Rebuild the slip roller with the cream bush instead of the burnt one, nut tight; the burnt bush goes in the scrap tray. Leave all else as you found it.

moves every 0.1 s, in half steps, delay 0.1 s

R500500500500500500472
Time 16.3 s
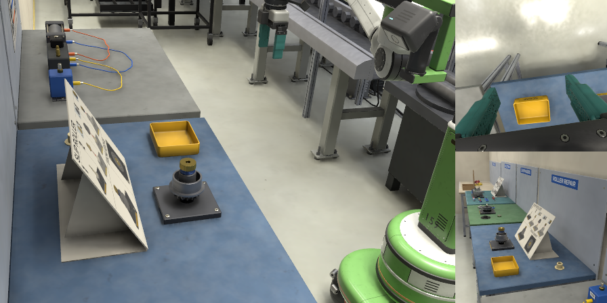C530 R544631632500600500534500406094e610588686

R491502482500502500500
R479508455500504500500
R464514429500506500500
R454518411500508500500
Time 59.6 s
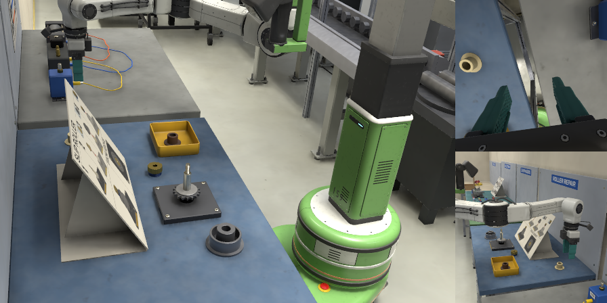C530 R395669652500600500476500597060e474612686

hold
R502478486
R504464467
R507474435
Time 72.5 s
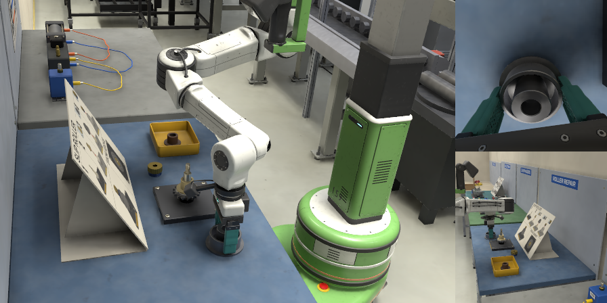C530 R516705500500600500476500597075e479628576

R497440504
R493406508
R486390518e479434521
R476390529
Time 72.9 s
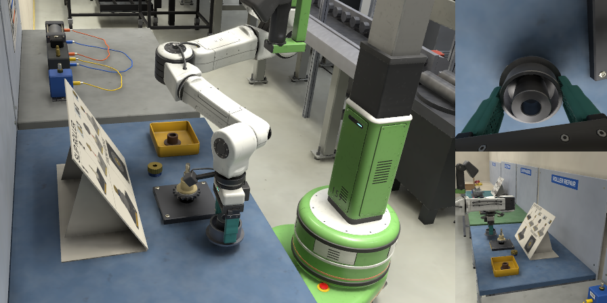C530 R515692502501600500476500597075e476620579

R470398541
R462414556e464452559
R454426566e461452572
R447442574e461462581
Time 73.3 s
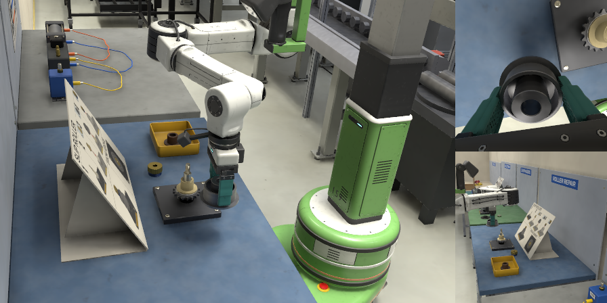C530 R509673512500600500476500597075e469609591

R443456580e462470589
R441476585e465482594
R440490584e468492597
R450508572e475510583
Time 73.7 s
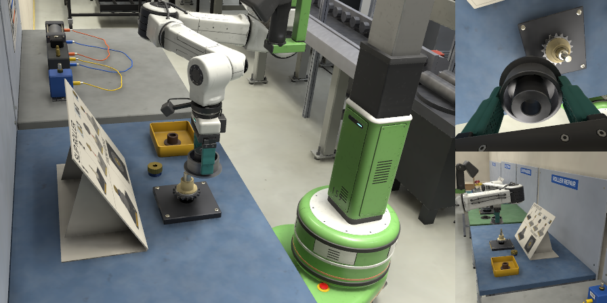C530 R497667529500600500476500597075e461606611

R464518555e484512560
R481514529e493506532
hold
R500492500
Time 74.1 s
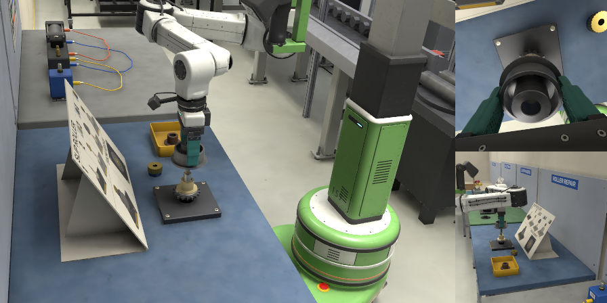C530 R491671539501600500476500597075e459608619

hold
R500498500
R500518500
R500540500
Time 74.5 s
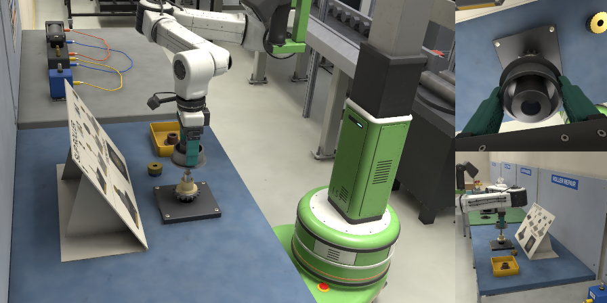C530 R491671539500600500476500597075e459609619

R501552502
R503550501
R503540501e499522498
R500532500e499518498
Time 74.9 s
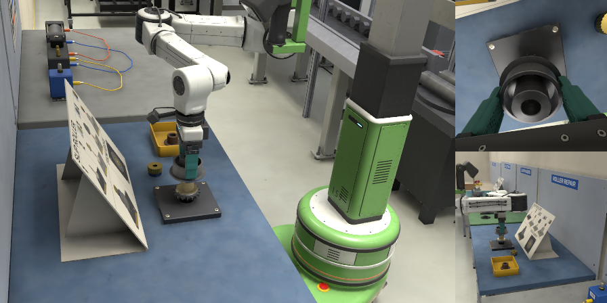C530 R491683539501600500476500597075e459616619

R500534500e499514498
R501538502
R501522502
hold
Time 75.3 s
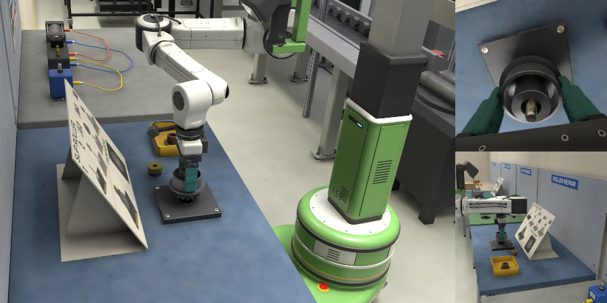C530 R491691539500600500476500597076e459620618

hold
hold
R501502502500500500516
hold
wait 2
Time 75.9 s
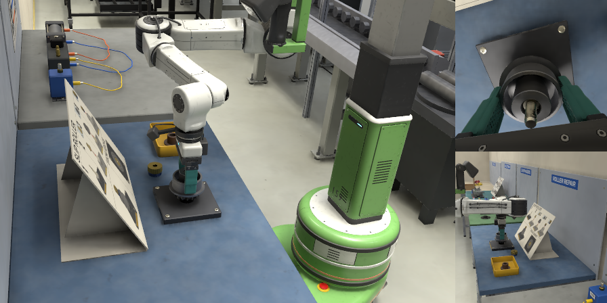C530 R491691539500600500476500597082e459620618

hold
hold
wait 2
R500480500
R500460500
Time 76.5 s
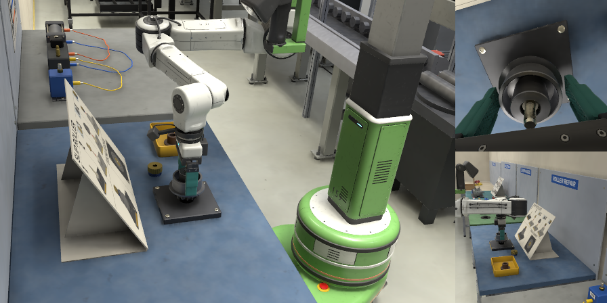C530 R491691539501600500476500597091e459620618

R500440500
R498432501500500500474
R479434508
R458446520e497462535
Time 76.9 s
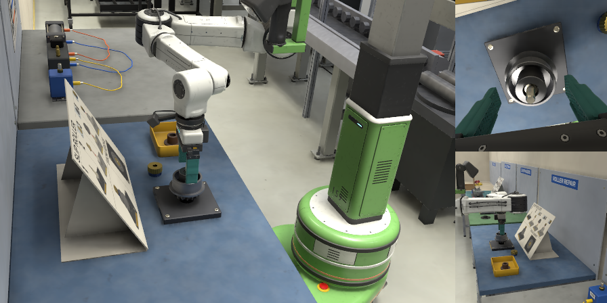C530 R490679539500600500476500597091e459613620

R438470538
R427494557
R429516569
R438530576e499514587
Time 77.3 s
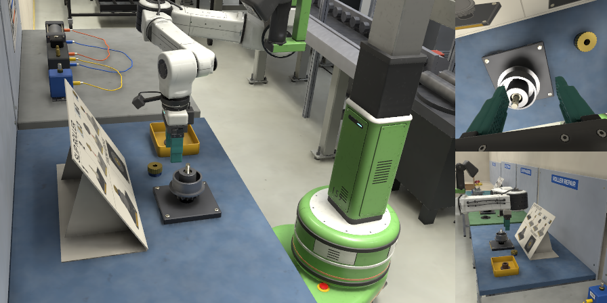C530 R477674549501600500476500597065e458611635

R452544576
R462554578
R473564575
R483570568
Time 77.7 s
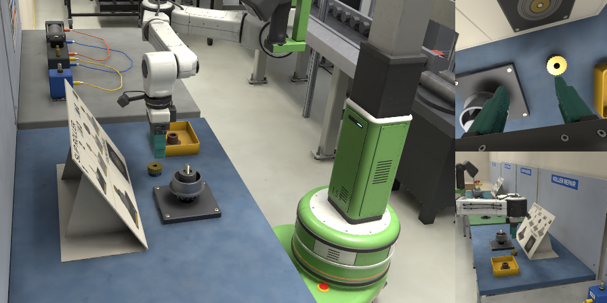C530 R467684565501600500476500597065e459617652

R492570548e510536540
R498562528
R499538512
hold
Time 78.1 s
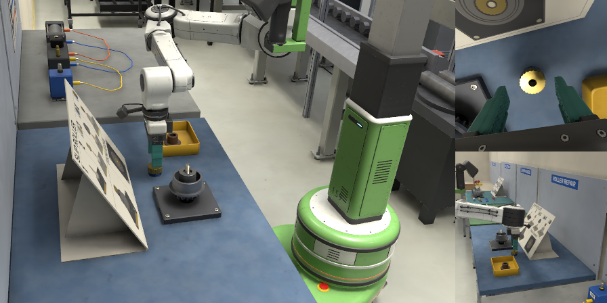C530 R466698574501600500476500597065e461624659

hold
hold
R502516499
R502532499500500500460
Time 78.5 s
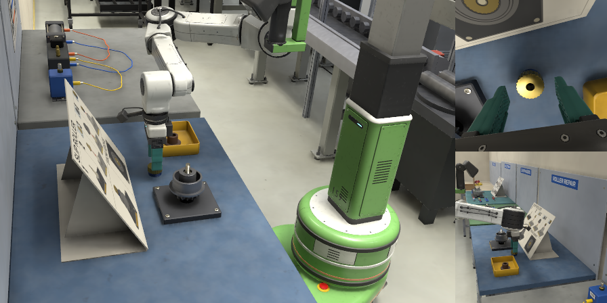C530 R466700574500600500476500597065e461625659

R500534500500500500460
R500526500500500500460
R500514500500500500460
R500504500500500500460
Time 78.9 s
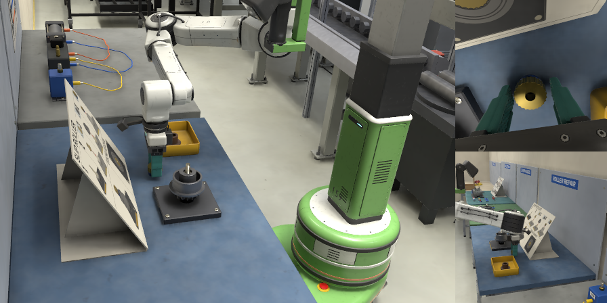C530 R466705574501600500476500597044e461629658

R500500500500500500460
R500500500500500500490
R500500500500500500490
R500500500500500500490
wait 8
R501480497500484500500
R501458497500470500500
